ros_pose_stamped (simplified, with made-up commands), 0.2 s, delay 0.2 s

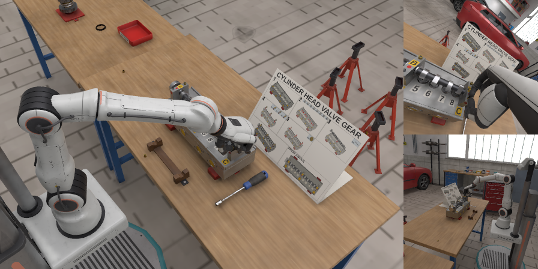R 566 -242 157, 0 0 -100, 97 -26 0, 0, tips 23 54 154, 27 79 156, 9 64 89, -15 61 79, -31 60 72. Base. Camera -43 -783 1178, 43 49 -76, 75 -66 0
pose: {position: {x: 0.5657, y: -0.2418, z: 0.1574}, orientation: {x: 0.794, y: 0.609, z: 0.001, w: 0.001}}
gripper: {position: 0.0000}
thumb: {thumb_x: 0.0225, thumb_y: 0.0541, thumb_z: 0.1539}
index: {index_x: 0.0267, index_y: 0.0789, index_z: 0.1565}
middle: {middle_x: 0.0090, middle_y: 0.0637, middle_z: 0.0889}
ring: {ring_x: -0.0147, ring_y: 0.0607, ring_z: 0.0795}
little: {little_x: -0.0313, little_y: 0.0598, little_z: 0.0725}
base: {forward: 0.0000, left: 0.0000, turn_left: 0.000}

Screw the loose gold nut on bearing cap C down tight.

pose: {position: {x: 0.5651, y: -0.2402, z: 0.1564}, orientation: {x: 0.794, y: 0.608, z: -0.001, w: 0.000}}
thumb: {thumb_x: 0.0221, thumb_y: 0.0526, thumb_z: 0.1541}
index: {index_x: 0.0266, index_y: 0.0805, index_z: 0.1566}
middle: {middle_x: 0.0090, middle_y: 0.0638, middle_z: 0.0888}
ring: {ring_x: -0.0150, ring_y: 0.0612, ring_z: 0.0790}
little: {little_x: -0.0306, little_y: 0.0597, little_z: 0.0725}
